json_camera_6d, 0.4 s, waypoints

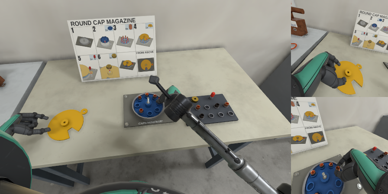R 65 7 597, -41 27 87, 63 -61 49, 4, tips 15 32 125, 16 59 126, 6 44 66, -10 42 59, -22 41 53. L -387 103 526, 61 16 77, 52 65 -55, 27, tips 15 -18 125, 15 -76 126, 6 -43 74, -10 -40 66, -21 -39 60. Base. Head 13 49. Camera 532, -1 -63 -77
{"right": {"position": [0.065, 0.007, 0.597], "rotation": [-0.657, -0.749, -0.083, 0.630, -0.606, 0.485], "gripper": 0.004, "thumb": [0.015, 0.032, 0.125], "index": [0.016, 0.059, 0.126], "middle": [0.006, 0.044, 0.066], "ring": [-0.010, 0.042, 0.059], "little": [-0.022, 0.041, 0.053]}, "left": {"position": [-0.387, 0.103, 0.526], "rotation": [0.590, -0.742, -0.318, 0.524, 0.652, -0.549], "gripper": 0.027, "thumb": [0.015, -0.018, 0.125], "index": [0.015, -0.076, 0.126], "middle": [0.006, -0.043, 0.074], "ring": [-0.010, -0.040, 0.066], "little": [-0.021, -0.039, 0.060]}, "base": [0.000, 0.000, 0.000], "head": [0.235, 0.848]}

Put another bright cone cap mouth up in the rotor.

{"right": {"position": [0.065, 0.012, 0.603], "rotation": [-0.657, -0.749, -0.086, 0.629, -0.607, 0.486], "gripper": 0.000, "thumb": [0.016, 0.038, 0.123], "index": [0.017, 0.053, 0.125], "middle": [0.006, 0.044, 0.065], "ring": [-0.010, 0.042, 0.058], "little": [-0.021, 0.041, 0.053]}, "left": {"position": [-0.387, 0.102, 0.525], "rotation": [0.590, -0.742, -0.318, 0.526, 0.652, -0.546], "gripper": 0.027, "thumb": [0.015, -0.018, 0.125], "index": [0.015, -0.076, 0.126], "middle": [0.007, -0.043, 0.074], "ring": [-0.010, -0.040, 0.066], "little": [-0.021, -0.039, 0.059]}, "base": [0.000, 0.000, 0.000], "head": [0.235, 0.848]}
